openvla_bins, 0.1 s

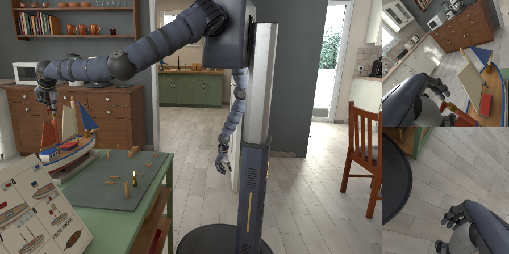R 227 278 1632, 57 80 17, -76 43 49, 31, tips 15 24 124, 21 70 125, 4 70 125, -12 70 122, -28 73 110. L -579 -74 1091, -10 89 44, 58 41 -71, 33, tips 15 -23 125, 24 -71 125, 6 -71 125, -10 -40 66, -21 -39 60. Base. Camera 1286, 1 -96 -27

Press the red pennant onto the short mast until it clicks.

128 128 128 128 128 128 83 128 128 128 128 128 128 128 128 128 128 128 128 128 128 128 128 128 128 128 130 128 87 128 128 128 128 128 128 128 128 128 128 128 128 128 128 128 128 128 128
